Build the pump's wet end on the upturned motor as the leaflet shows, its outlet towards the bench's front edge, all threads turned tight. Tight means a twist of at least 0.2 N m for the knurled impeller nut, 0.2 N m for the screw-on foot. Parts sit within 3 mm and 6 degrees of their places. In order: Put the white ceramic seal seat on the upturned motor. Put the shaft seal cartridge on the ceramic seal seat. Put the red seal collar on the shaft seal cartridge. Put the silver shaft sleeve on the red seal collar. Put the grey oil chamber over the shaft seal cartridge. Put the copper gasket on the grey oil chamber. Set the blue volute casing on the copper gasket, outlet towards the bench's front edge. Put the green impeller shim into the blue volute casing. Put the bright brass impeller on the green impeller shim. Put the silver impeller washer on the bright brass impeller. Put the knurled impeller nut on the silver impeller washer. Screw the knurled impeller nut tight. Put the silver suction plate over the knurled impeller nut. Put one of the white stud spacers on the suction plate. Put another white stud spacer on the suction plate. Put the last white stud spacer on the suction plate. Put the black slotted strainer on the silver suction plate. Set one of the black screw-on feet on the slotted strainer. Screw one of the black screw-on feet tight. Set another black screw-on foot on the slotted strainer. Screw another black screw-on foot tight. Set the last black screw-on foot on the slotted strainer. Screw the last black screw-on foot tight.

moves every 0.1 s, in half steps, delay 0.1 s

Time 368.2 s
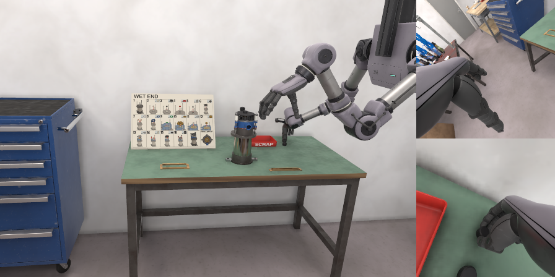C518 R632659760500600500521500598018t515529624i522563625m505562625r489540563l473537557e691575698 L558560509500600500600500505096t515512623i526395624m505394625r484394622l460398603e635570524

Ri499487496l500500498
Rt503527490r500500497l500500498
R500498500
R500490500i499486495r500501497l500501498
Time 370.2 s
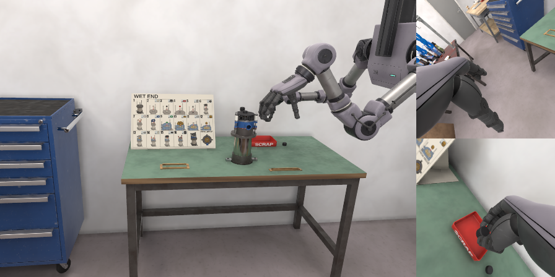C518 R592614724500600501444499583018t514530624i522563625m505562625r488543556l472540550e690569705 L558560509500600500600500505096t515512623i526395624m505394625r484394622l460398603e635570524

R438434432498462501500
R439434431498462501500
R439434431500460500500
R437438427499462498500
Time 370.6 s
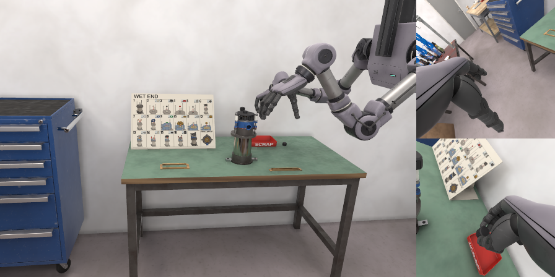C518 R578599708500600501421499562018t514530624i522563625m505562625r488543556l472540550e676575697 L558560509500600500600500505096t515512623i526395624m505394625r484394622l460398603e635570525

R438440424499460498500
R436444421500460500500
R439448422500462500500
R437456418498462501500
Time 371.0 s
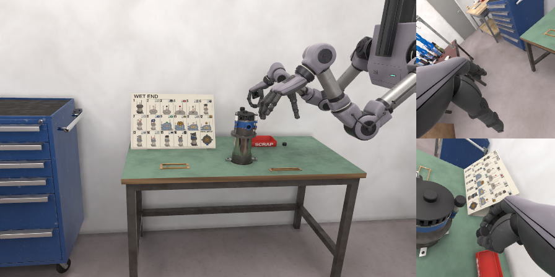C518 R566589694500600501409500540018t514530624i522563625m505562625r488543556l472540550e663578687 L558560509500600500600500505096t515512623i526395624m505394625r484394622l460398603e635570524

R436462416498462501500
R436472412500462500500
R434480408500462500500
R434494408500462500500
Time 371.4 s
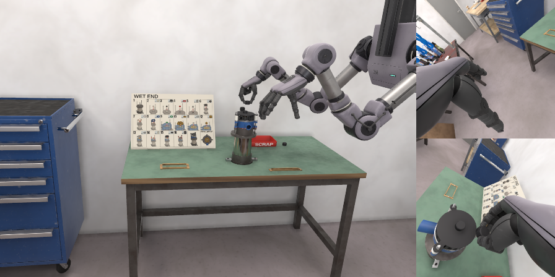C518 R553581677500600500401500514018t514530624i522563625m505562625r488543556l472540550e646578670 L558560509500600500600500505096t515512623i526395624m505394625r484394622l460398603e635570525

R436504412501464502500
R446512427501468502500
R461512449498476501500
R479510475498486501500
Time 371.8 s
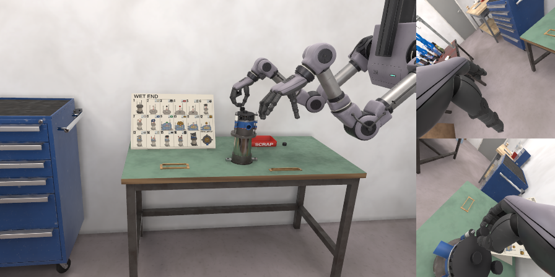C518 R541582660500600501401500490018t514530624i522563625m505562625r488543556l472540550e635575654 L558560509500600500600500505096t515512623i526395624m505394625r484394622l460398603e635570525

hold
R502502499
hold
R500502500
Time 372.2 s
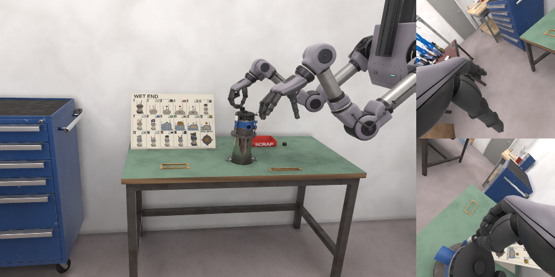C518 R540583658500600500401500486018t514530624i522563625m505562625r488543556l472540550e633574652 L558560509500600500600500505096t515512623i526395624m505394625r484394622l460398603e635570524

R499514503
R499528503
R499530503
R500526500
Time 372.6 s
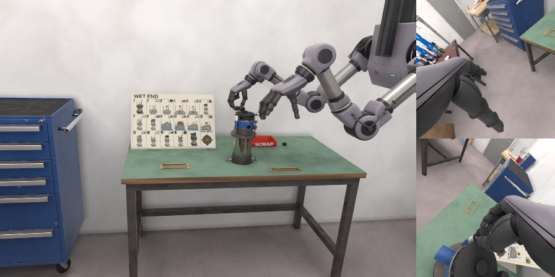C518 R540587658500600500401500486018t514530624i522563625m505562625r488543556l472540550e634574652 L558560509500600500600500505096t515512623i526395624m505394625r484394622l460398603e635570524

R498518501
R500518500
R500512500
hold
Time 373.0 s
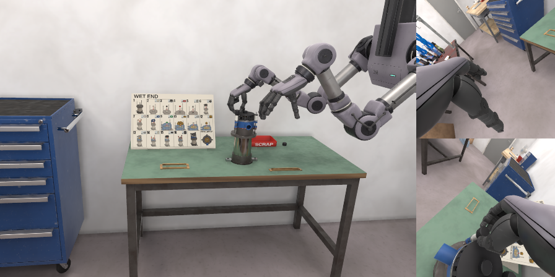C518 R539591658499600500401499486018t514530624i522562625m505562625r488543556l472540550e636576652 L558560509500600500600500505096t515512623i526395624m505394625r484394622l460398603e635570524

hold
R500504500500526500500
R500504500500554500500t505527490
R501504497501584497500
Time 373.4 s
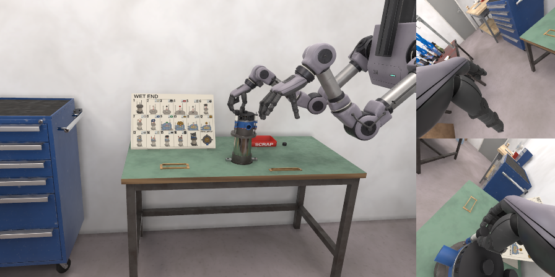C518 R539591658499600500400499497018t514529624i522562625m505561625r488543556l472540550e636576651 L558560509500600500600500505096t515512623i526395624m505394625r484394622l460398603e635570524

R499504498501604497500t504524492i499488496m500487494
R501502497502616499500t502520494i499490497m500489496
R501502497502616499500t502517495i499492497m500491496
R500502496502616499500t502515496i500493498m500491497
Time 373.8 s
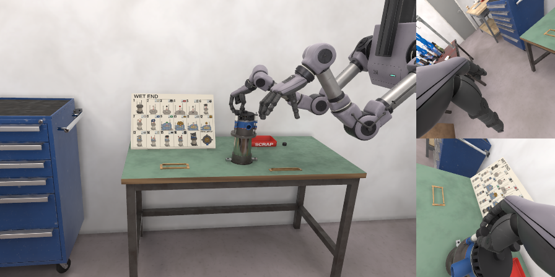C518 R539591658500600500423500564018t515529624i522563625m505562625r488543556l472540550e634574637 L558560509500600500600500505096t515512623i526395624m505394625r484394622l460398603e635570524

R498502496502618499500t502513497i500494498m500492497
R498502496500616500500t502512497
R498502496500612500500t502513497
R498502496502596499500
